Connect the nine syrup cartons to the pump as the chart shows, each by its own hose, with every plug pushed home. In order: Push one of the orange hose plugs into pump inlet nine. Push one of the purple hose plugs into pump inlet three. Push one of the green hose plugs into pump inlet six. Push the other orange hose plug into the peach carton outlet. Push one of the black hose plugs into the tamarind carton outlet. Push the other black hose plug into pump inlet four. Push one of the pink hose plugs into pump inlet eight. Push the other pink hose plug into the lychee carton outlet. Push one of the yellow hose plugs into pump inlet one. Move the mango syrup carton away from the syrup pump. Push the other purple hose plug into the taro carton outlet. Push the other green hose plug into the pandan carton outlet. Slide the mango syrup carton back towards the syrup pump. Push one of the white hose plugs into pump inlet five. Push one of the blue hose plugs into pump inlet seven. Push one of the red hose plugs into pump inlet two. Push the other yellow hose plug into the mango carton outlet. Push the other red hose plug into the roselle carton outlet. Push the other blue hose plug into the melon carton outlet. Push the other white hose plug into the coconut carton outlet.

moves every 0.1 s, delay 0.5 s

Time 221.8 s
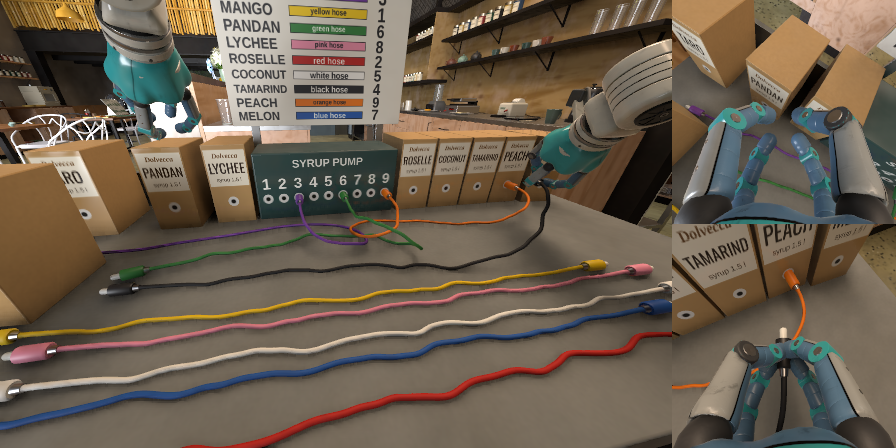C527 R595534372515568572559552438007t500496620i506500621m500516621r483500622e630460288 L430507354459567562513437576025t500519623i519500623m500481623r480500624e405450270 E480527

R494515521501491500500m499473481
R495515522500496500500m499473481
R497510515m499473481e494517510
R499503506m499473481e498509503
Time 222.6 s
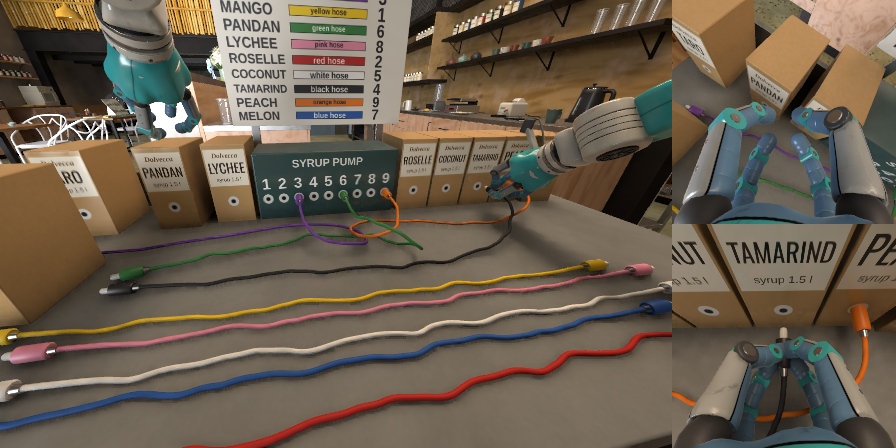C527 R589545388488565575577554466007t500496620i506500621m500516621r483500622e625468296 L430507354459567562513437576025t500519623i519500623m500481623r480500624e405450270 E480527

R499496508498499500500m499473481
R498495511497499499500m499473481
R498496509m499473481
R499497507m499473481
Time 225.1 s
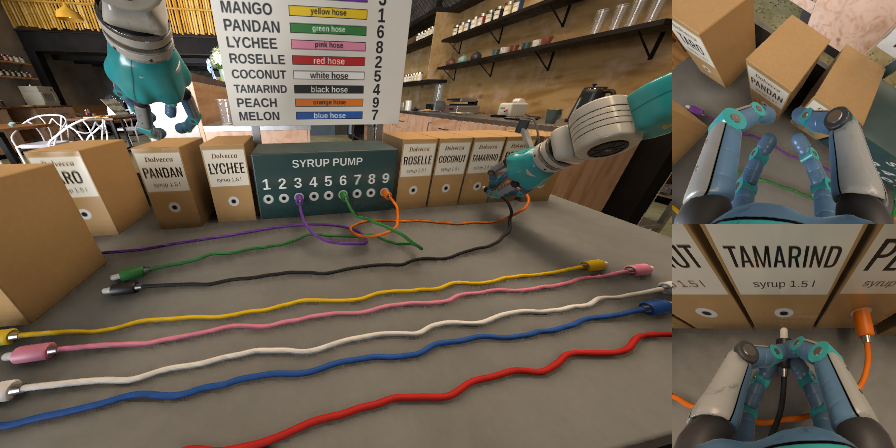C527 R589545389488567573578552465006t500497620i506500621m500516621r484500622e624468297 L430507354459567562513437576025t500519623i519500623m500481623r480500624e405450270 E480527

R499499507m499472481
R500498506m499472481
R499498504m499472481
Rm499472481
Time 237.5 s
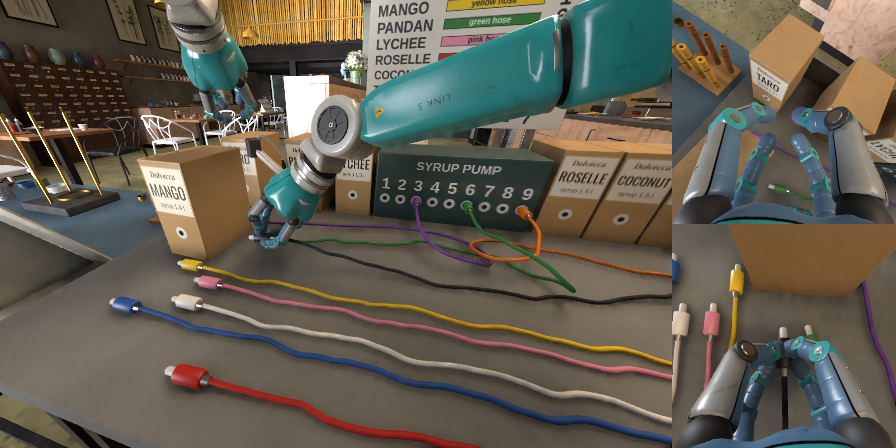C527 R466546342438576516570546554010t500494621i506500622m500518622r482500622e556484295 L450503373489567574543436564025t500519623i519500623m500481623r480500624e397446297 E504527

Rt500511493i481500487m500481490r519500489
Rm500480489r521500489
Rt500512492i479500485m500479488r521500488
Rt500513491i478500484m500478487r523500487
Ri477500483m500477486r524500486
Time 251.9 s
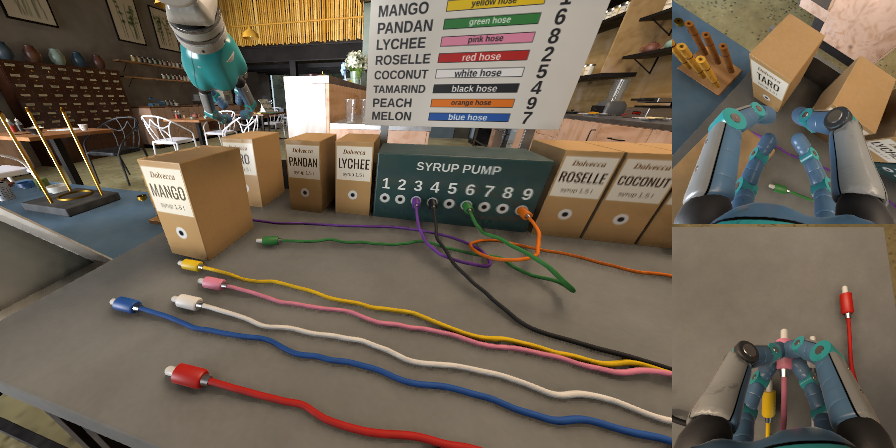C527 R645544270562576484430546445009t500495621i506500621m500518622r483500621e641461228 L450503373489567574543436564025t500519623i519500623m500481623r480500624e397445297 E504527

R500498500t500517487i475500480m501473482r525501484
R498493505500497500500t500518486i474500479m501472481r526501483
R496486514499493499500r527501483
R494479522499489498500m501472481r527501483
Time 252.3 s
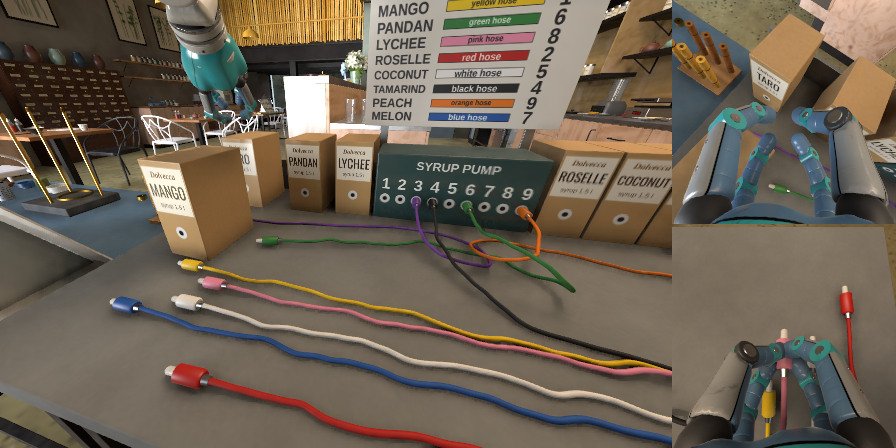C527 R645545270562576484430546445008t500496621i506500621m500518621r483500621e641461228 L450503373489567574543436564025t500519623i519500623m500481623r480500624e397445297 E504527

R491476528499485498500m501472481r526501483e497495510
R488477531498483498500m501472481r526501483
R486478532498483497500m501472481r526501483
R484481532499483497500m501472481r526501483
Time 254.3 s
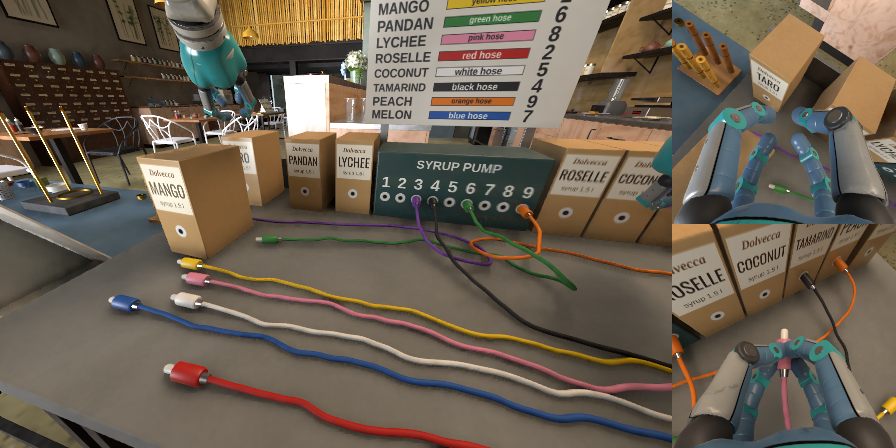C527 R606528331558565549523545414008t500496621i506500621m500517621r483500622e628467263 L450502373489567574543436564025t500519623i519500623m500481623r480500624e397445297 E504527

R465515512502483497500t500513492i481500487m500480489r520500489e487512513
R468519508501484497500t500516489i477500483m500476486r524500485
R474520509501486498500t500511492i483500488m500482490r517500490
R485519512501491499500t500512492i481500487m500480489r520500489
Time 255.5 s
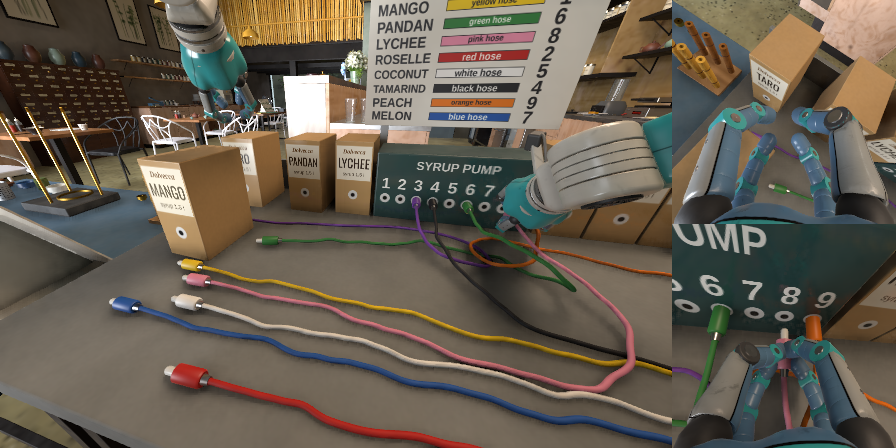C527 R577546355530558576567544440007t500496621i506500621m500517621r484500622e614481278 L450503373489567574543437564025t500519623i519500623m500481623r480500624e397445297 E504527

R501497505496501502500
R501497506496501501500
R501497506497501501500
R501498506
R502499505499500500500
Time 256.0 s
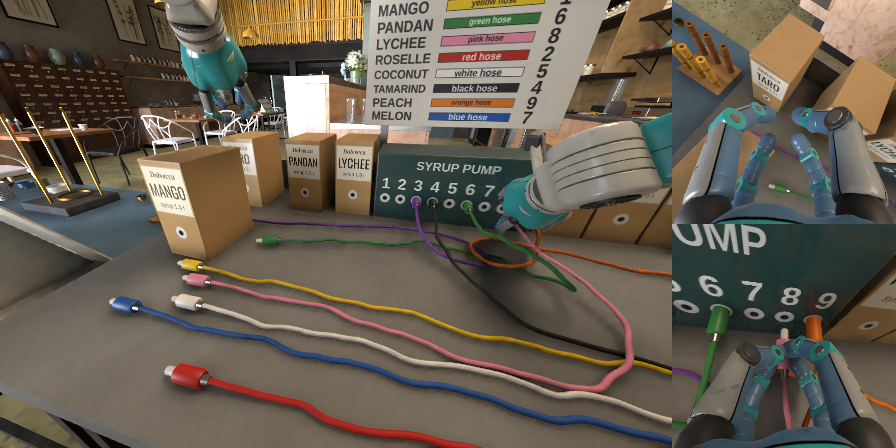C527 R578546355530558576567544440005t500498620i506500621m500517621r484500622e614481278 L450503373489567574543436564025t500519623i519500623m500481623r480500624e397445297 E504527

R502499506
R502498506
R502498507
R503498509t500518485i470500474m500469477r531500477
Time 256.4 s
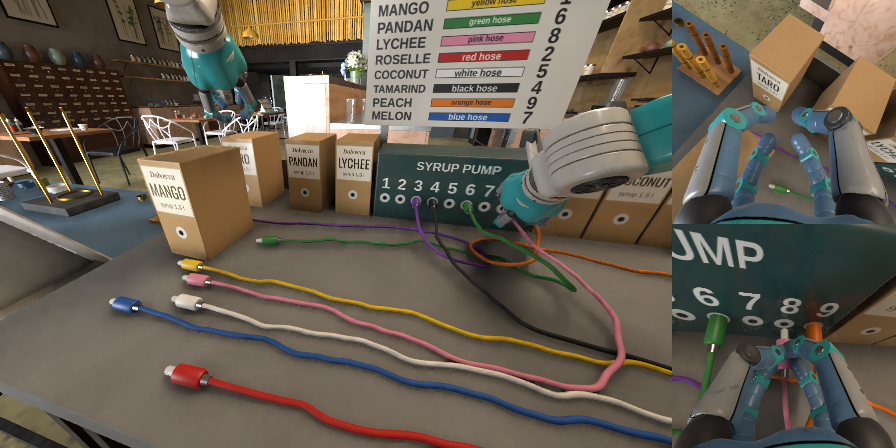C527 R578546358530563572565542436005t500498620i506500621m500517621r484500622e613479279 L450503373489567574543436564025t500519623i519500623m500481623r480500624e397445297 E504527

R503498510t500520482i468500469m500466473r534500473
R503497510t500522480i465500465m500463469r536500469
hold
hold
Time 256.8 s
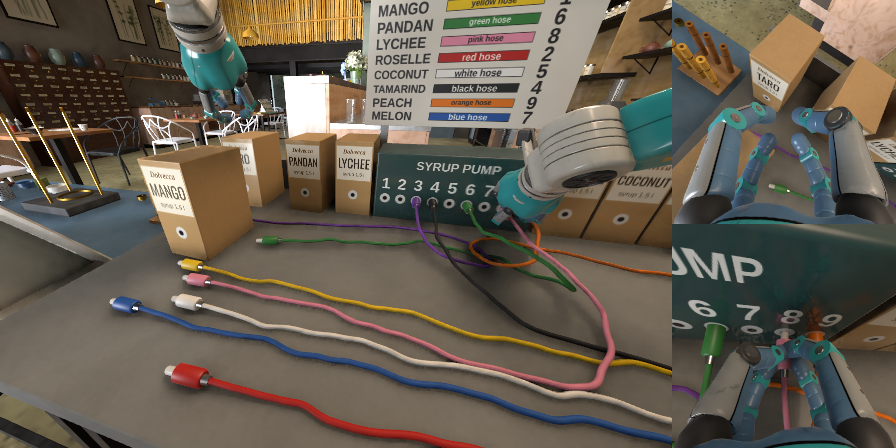C527 R579546360530564571565541436005t500498620i506500621m500517621r484500621e612479280 L450503373489567574543436564025t500519623i519500623m500481623r480500624e397445297 E504527

R502498504t500521481i466500466m500464470r535500470
R502498502t500512489i475500479m500471481r528500481
R501498501t500495499i496500495m500488495r511500495
R501498499t500483504i511500502m500501501r498500501
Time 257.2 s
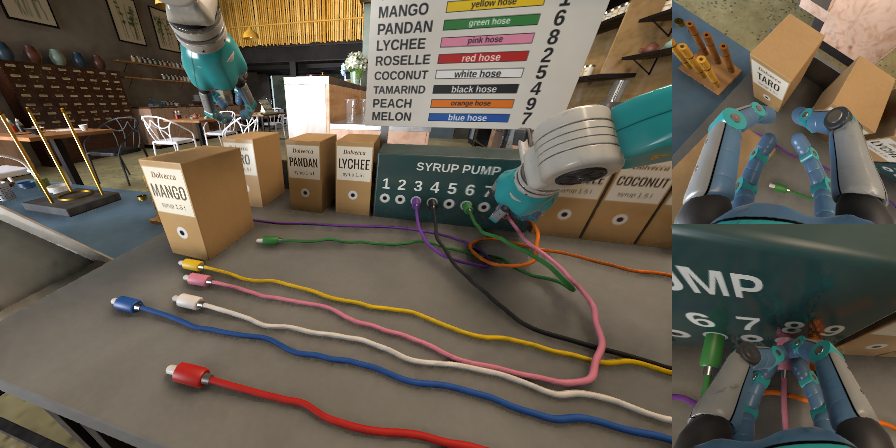C527 R579546363530564571565540436005t500499619i506500621m500517621r484500621e611480281 L450503373489566574543436564025t500519623i519500623m500481623r480500624e397445297 E504527

Rt500484504i512500503m500502502r497500502
R500499498r497500502
R499499495m500501501r498500501
R498499491
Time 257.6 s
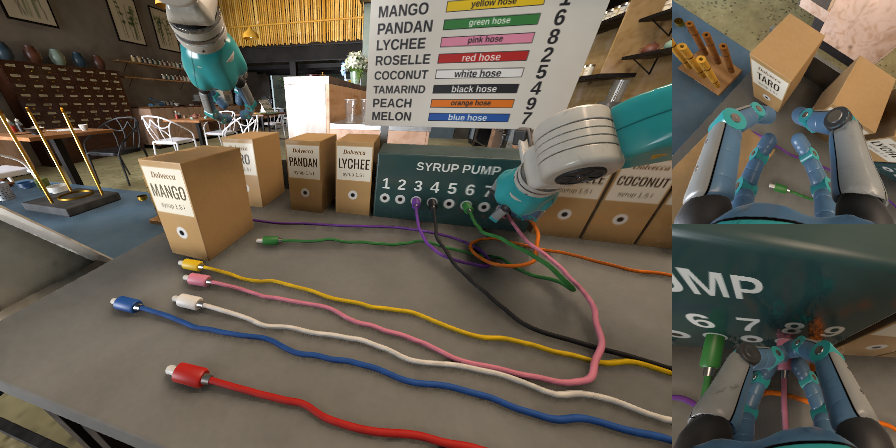C527 R579546362530564571565540436005t500499619i506500621m500517621r484500621e611479281 L450503373489566574543436564025t500519623i519500623m500481623r480500624e397445297 E504527

R497496486
R496491482i501500500m500499500e505492497
R495485477r501500500
R493481475m500499499
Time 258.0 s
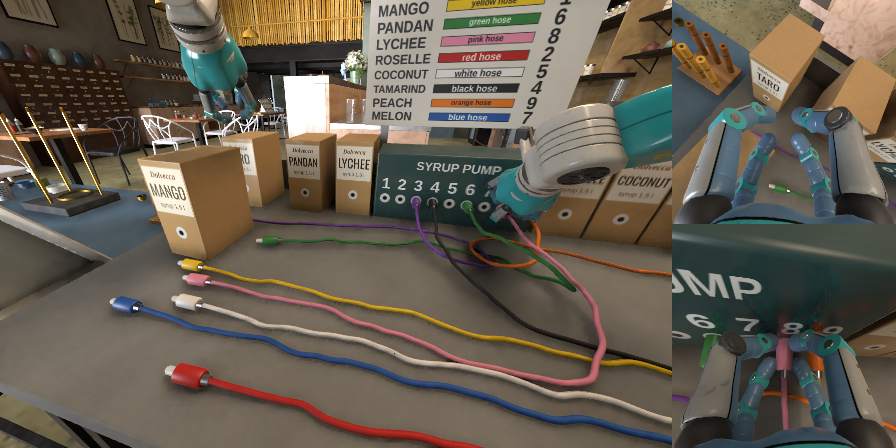C527 R579546362530564571565541436024t500483623i517500623m500520623r481500623e611479280 L450503373489567574543436564025t500519623i519500623m500481623r480500624e397445297 E504527

R496486484
R498494494
hold
hold
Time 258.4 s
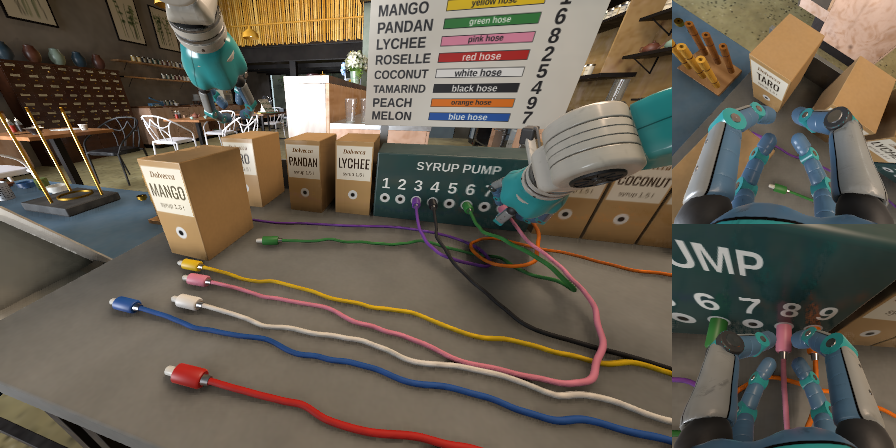C527 R578545357530564571565541436026t500481623i519500623m500520624r480500623e613478279 L450503373489567574543437564025t500519623i519500623m500481623r480500624e397445297 E504527

R488493496499495501500t500496500i504500499m500504500r496500499
R475489493499490501500
R463490490499486501500i503500500r497500500
R454494488498483502500
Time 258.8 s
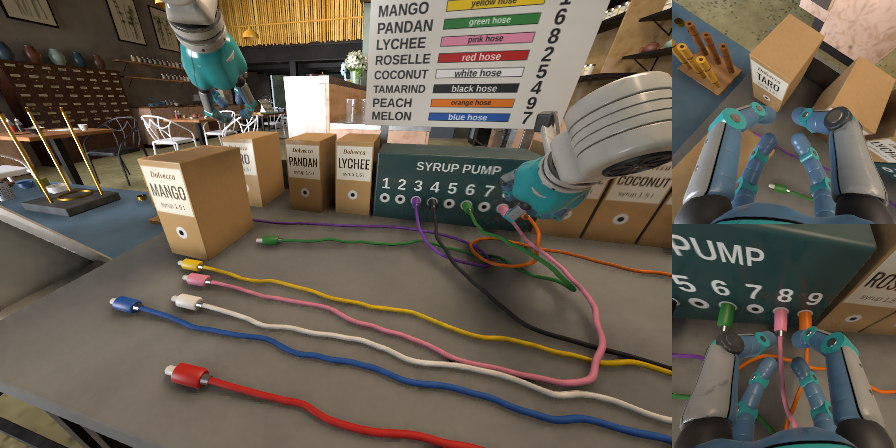C527 R576540350530564571565541436025t500481623i519500623m500519623r481500623e616475277 L450503373489567574543436564025t500519623i519500623m500481623r480500624e397445297 E504527

R451496487498481502500e489496509
R450497487498481502500
R450498487498482501500
R450498487498482502500
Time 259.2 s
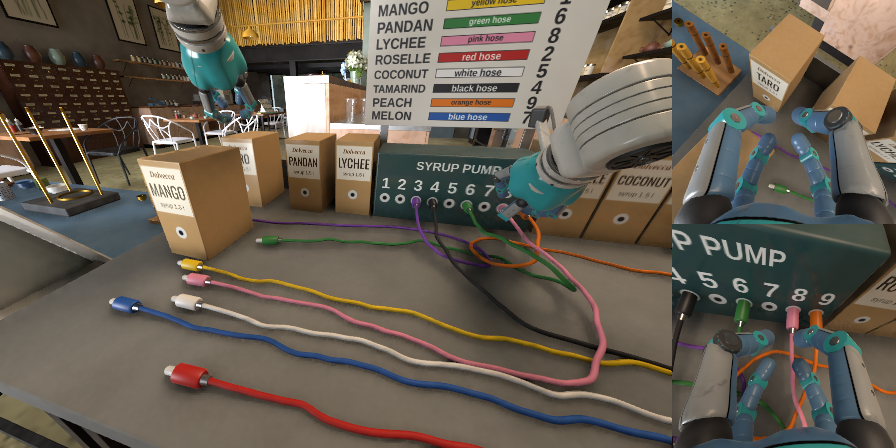C527 R571538349524565572569541441030t500478623i521500623m500521623r479500623e615474277 L450503373489567574543437564025t500519623i519500623m500481623r480500624e397445297 E504527

R451498487498481502500e483500511
R451498487497481502500e480498512
R450498487497481501500e477497513
R450498488498481501500e475497513
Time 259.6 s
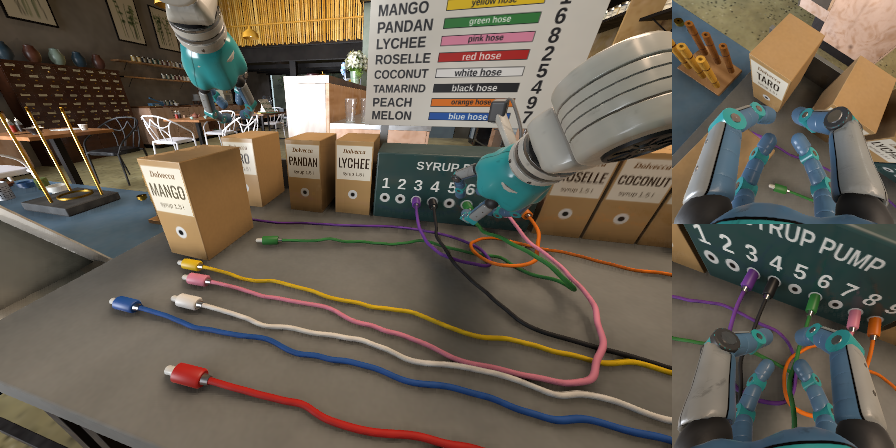C527 R547536343499568574583542463032t500477623i523500623m500523623r477500623e609473282 L450503373489567574543437564025t500519623i519500623m500481623r480500624e397445297 E504527

R450498488498482501500
R450498488497482501500
R450498487497481500500
R450498487497481500500e468493510
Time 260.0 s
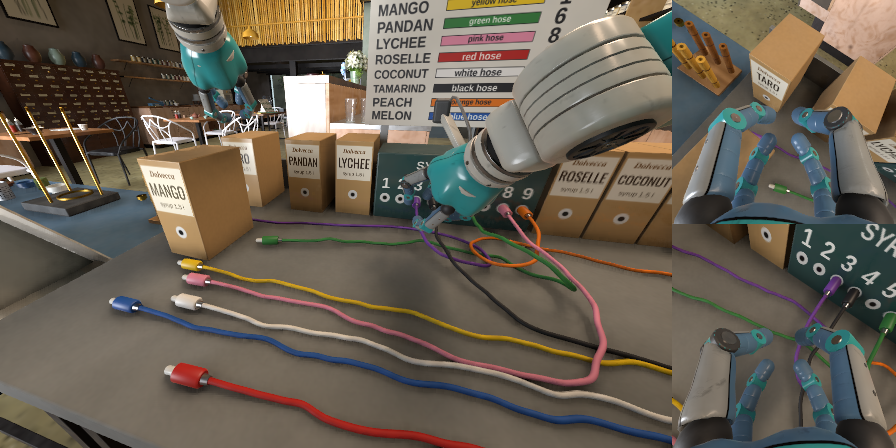C527 R524536338478570568589543485032t500477623i523500623m500523623r477500623e601472287 L450503373489567574543437564025t500519623i519500623m500481623r480500624e397445297 E504527

R451498488497482500500e465490509
R450498488498482500500e461489508
R450500487497481500500
R451501488497481500500
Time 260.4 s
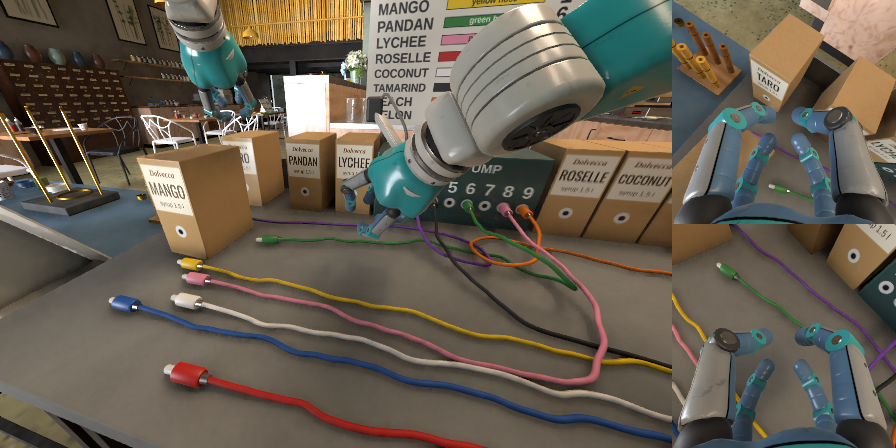C527 R502536332460572556590543509032t500477623i523500623m500523623r477500623e588471293 L450502373489567574543436564025t500519623i519500623m500481623r480500624e397445297 E504527

R455507489497482500500
R461515490497482499500
R470519493498484500500
R479519495499488500500
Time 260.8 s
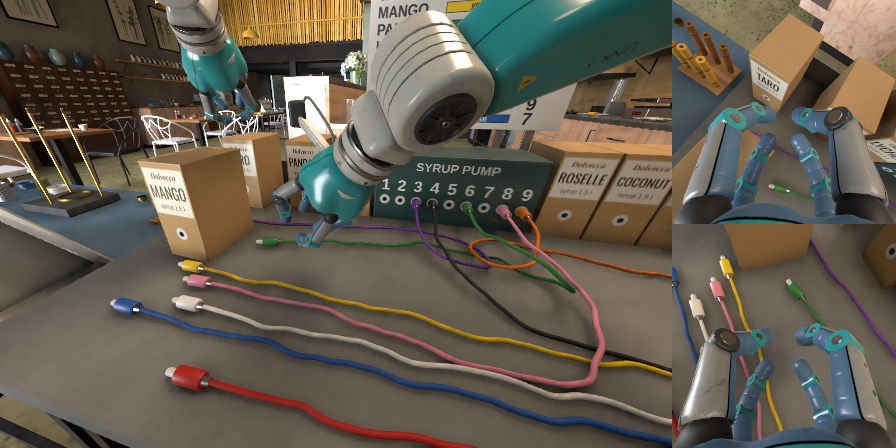C527 R479537327446575539584544532032t500477623i523500623m500523623r477500623e571467296 L450503373489567574543437564025t500519623i519500623m500481623r480500624e397445297 E504527

R490512497500493500500
R497503498
R500499499500500500500
L500498499
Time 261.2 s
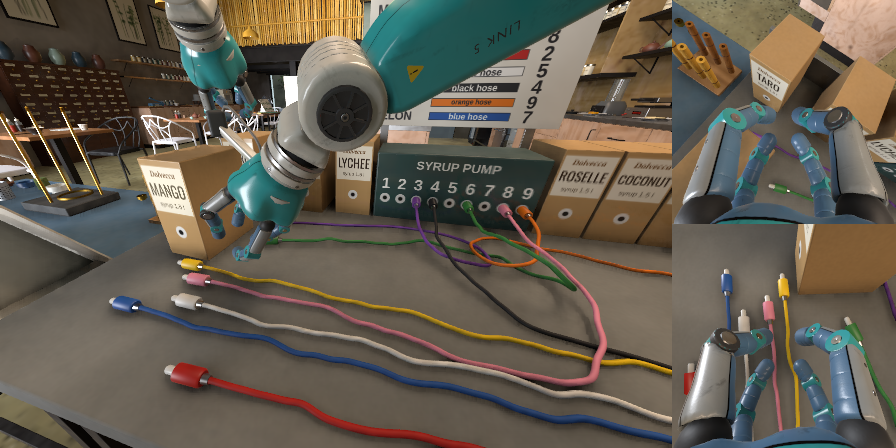C527 R460542322439576520573545552032t500477623i523500623m500523623r477500623e554467296 L450503373489567574543436564025t500519623i519500623m500481623r480500624e397445297 E504527

hold
R499500500
R491504502
R482508503
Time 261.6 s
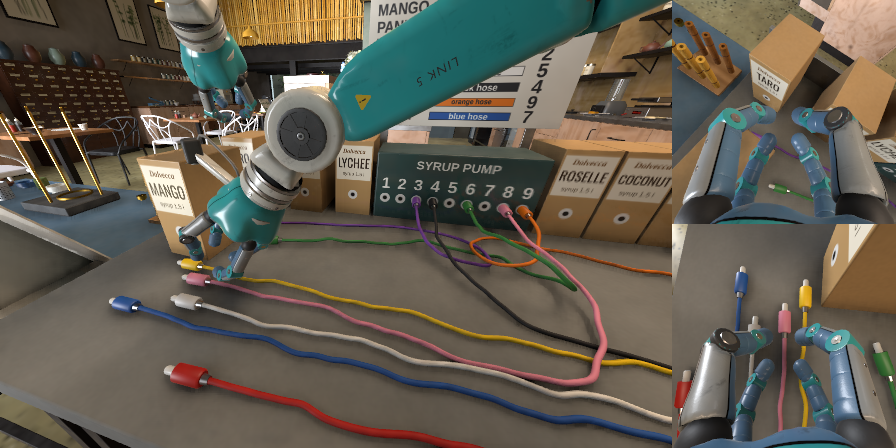C527 R456546321437576514568546557032t500477623i523500623m500523623r477500623e552472296 L450503373489567574543437564025t500519623i519500623m500481623r480500624e397445297 E504527

R477510504500501500500
R478511504
R486511502
R493510501
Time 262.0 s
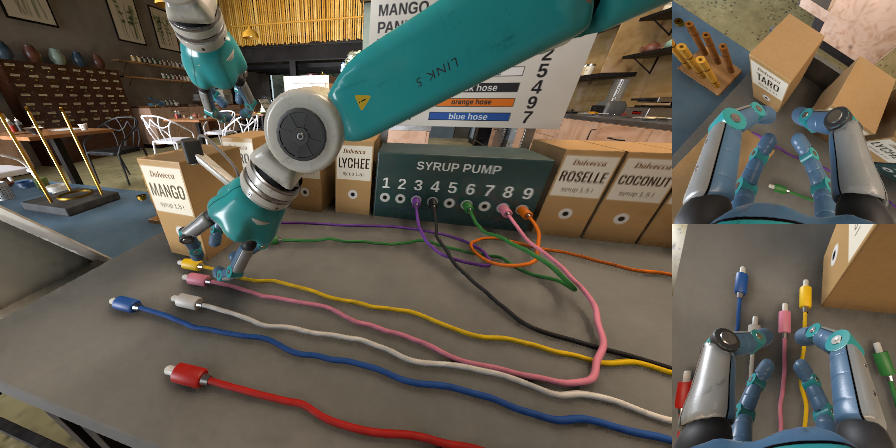C527 R456547322437576514568546557032t500477623i523500623m500523623r477500623e550474295 L450503373489567574543436564025t500519623i519500623m500481623r480500624e397445297 E504527

R498510501
R499510499
R500506499
hold
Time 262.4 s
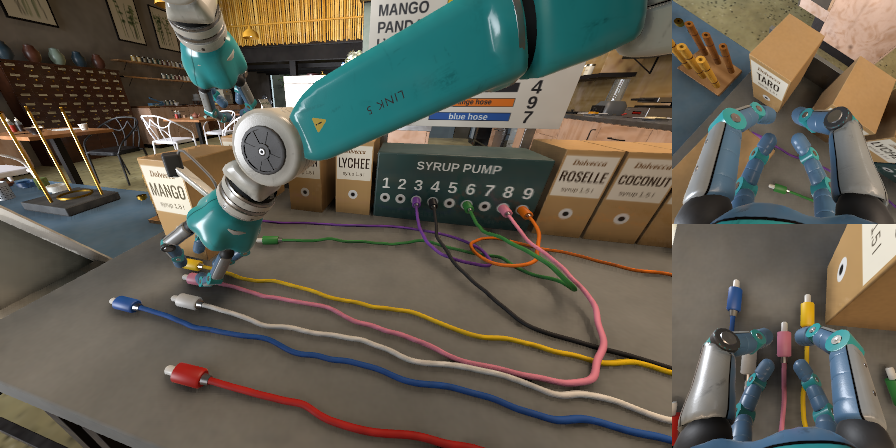C527 R447552324437577514569546557032t500477623i523500623m500523623r477500623e542482292 L450503373489567574543436564025t500519623i519500623m500481623r480500624e397445297 E504527

Rm500502501
hold
Rt500504500i496500500m500498501r504500500
Ri495500500m500497501r505500500
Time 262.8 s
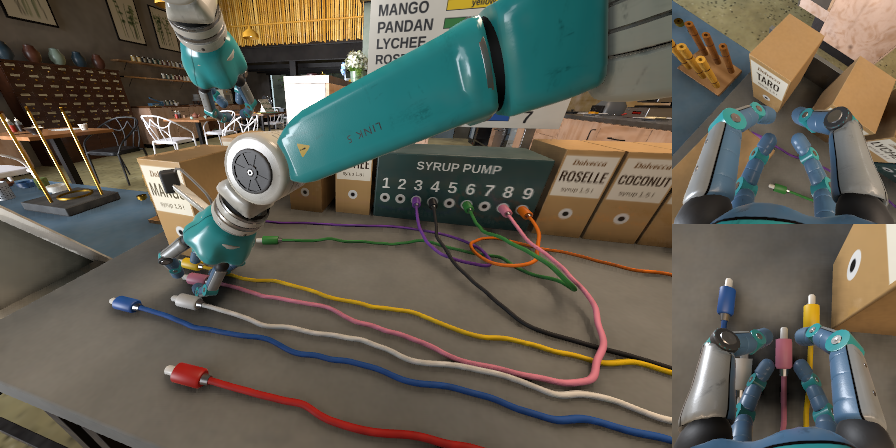C527 R445556324437576514569546557032t500477623i523500623m500522623r477500623e540485291 L450503373489567574543437564025t500519623i519500623m500481623r480500624e397445297 E504527

Rt500505500i495500500m500496500r505500500
Rt500505500i495500500m500501500r501500500
Rt500505500i495500500m500501500
Rt500505500i495500500r500500499
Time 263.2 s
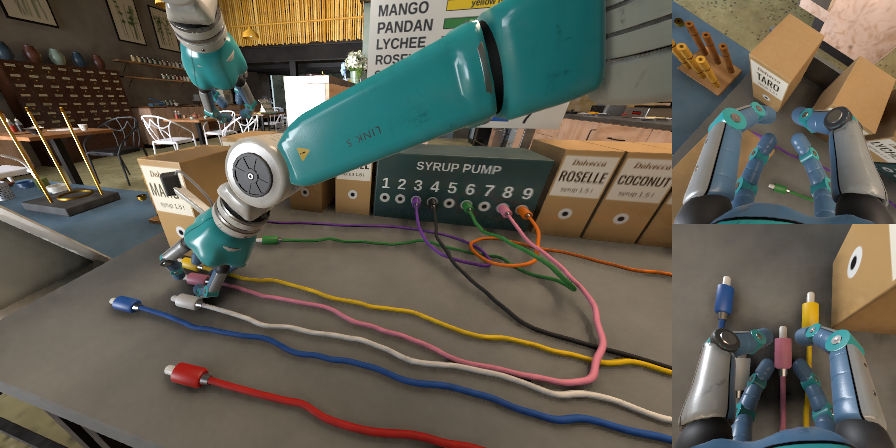C527 R446556324437576515569545557031t500477623i523500623m500521622r477500623e540485291 L450503373489566574543436564025t500519623i519500623m500481623r480500624e397445297 E504527

Rt500505500i495500500
Rt500505500i494500500
Rt500505500i494500500
Rt500505500i494500499
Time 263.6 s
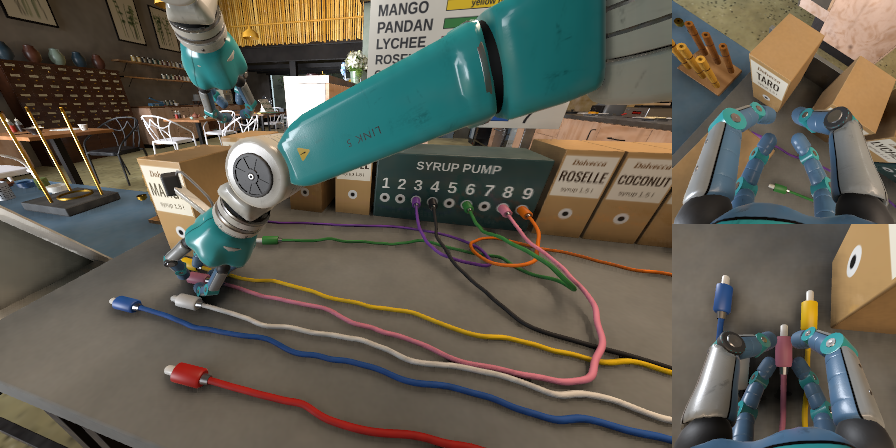C527 R446557324437577515569545557023t500484623i517500623m500520623r480500624e540485291 L450503373489567574543437564025t500519623i519500623m500481623r480500624e397445297 E504527

Rt500505500i494500499
Rt500505497i491500495m500493497r508500497
R500500498t500506496i489500494m500490496r510500496
R500497498t500506496
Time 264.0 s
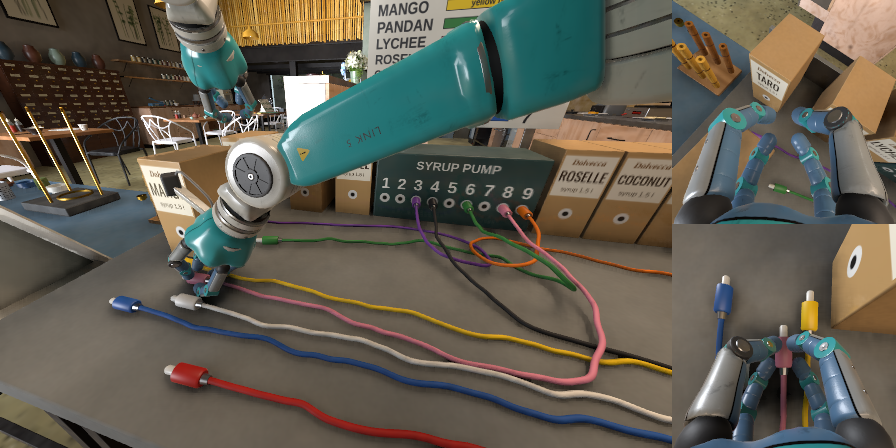C527 R446557324437577515569545557017t500489623i512500624m500520623r479500623e540485291 L450503373489567574543436564025t500519623i519500623m500481623r480500624e397445297 E504527

R500492498t500506497m500491497r510500497
R500485499t500507497i488500494m500490496r511500496
R500479499t500507496i488500493m500489495r512500495
R500475499t500508495i487500492m500487494r513500494
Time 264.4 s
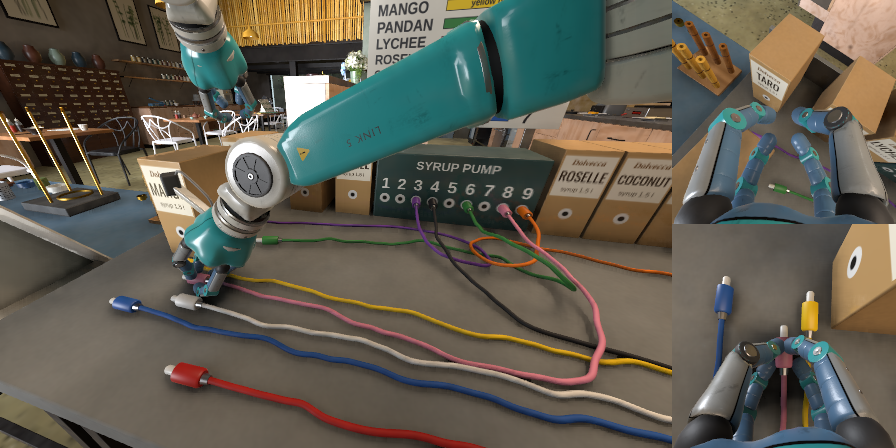C527 R446556324437576515569545557013t500493623i508500624m500519622r481500623e540485291 L450503373489567574543436564025t500519623i519500623m500481623r480500624e397445297 E504527

R500473499t500509495i485500491m500486494r514500493
R500482499t500509494i484500490m500485493r515500492
Rt500510494i483500489m500484492r517500491
R500498499t500511493i482500488m500483491r518500491
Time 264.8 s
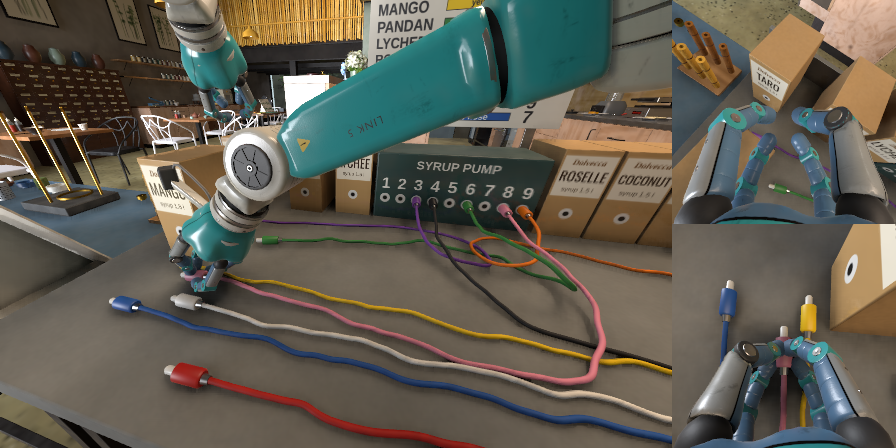C527 R446553324437576514569546557011t500494622i506500623m500518622r482500623e541483292 L450503373489567574543437564025t500519623i519500623m500481623r480500624e397445297 E504527

Rt500511493i481500487m500482490r519500490
Rt500512492i480500486m500481489r520500489
Rt500513492i479500486m500480489r521500489
Rt500514491i478500484m500479488r522500488
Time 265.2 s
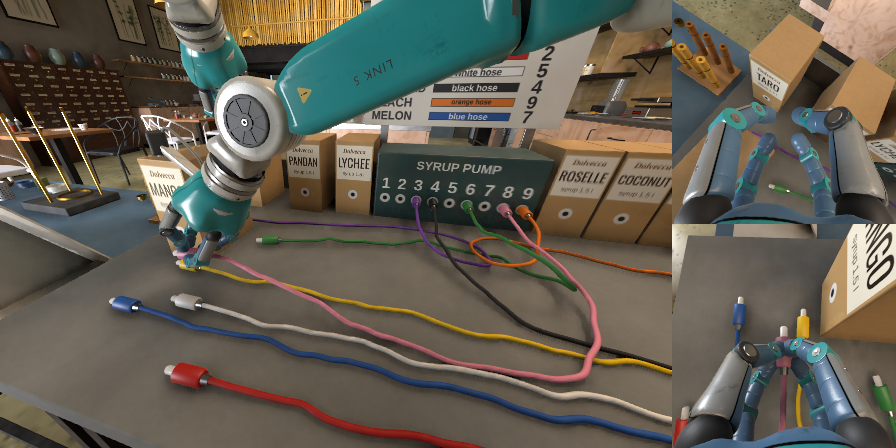C527 R446544324437576514569546557009t500495622i506500623m500517622r482500623e542476293 L450502373489566574543436564025t500519623i519500623m500481623r480500624e397445297 E504527

Ri477500483m500478487r523500487
Rt500515490i476500482m500477486r524500486
Ri475500481m500476485r525500485
Rt500516489i474500480m500475484r526500484
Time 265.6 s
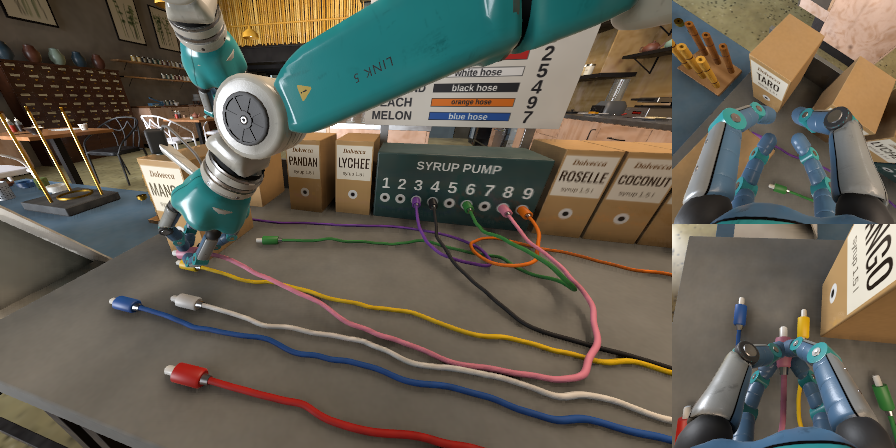C527 R446544324437576514569546557008t500495622i506500623m500517622r482500622e542476293 L450503373489567574543436564025t500519623i519500623m500481623r480500624e397445297 E504527

Rt500516488i473500478m500474483r526500483
Rt500517487i472500477m500473482r527500482
Ri471500476m500472481r528500481
R500495495500503500500t500518487i470500475m500471480r529500480
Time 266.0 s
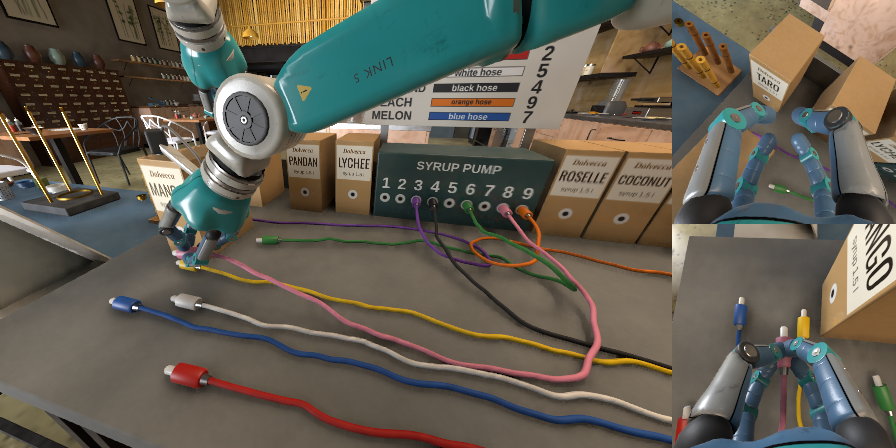C527 R446544324437576514569546557007t500496621i506500623m500517622r483500622e542476293 L450503373489567574543436564025t500519623i519500623m500481623r480500624e397445297 E504527

R501489488499507501500t500518486i469500473m500470479r530500479
R502483482497510502500t500519485i468500472m500469478r531500478
R503481478496512502500i468500471m500468477r531500477e503471500
R504480478496514502500t500520484i467500470m500467476r532500476e509482501
R508481481495515503500i466500468m500466474r533500475e512489502
R512483487495516504500t500521483i466500467m500466473r534500474 Le500500500
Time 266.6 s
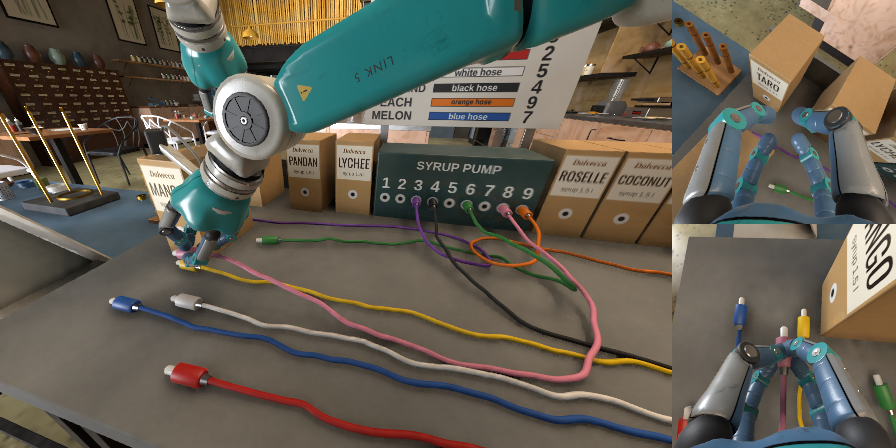C527 R446543323437576516570546554006t500497621i506500623m500517622r484500622e542471293 L450503373489567574543437564025t500519623i519500623m500481623r480500624e397445297 E504527

R517487494496517504500t500522482i465500466m500465472r534500473
R522489501497517505500t500522481i464500465m500464471r535500472
R527495507497516505500t500523480i464500463m500463469r536500470
R529497513497516504500i463500462
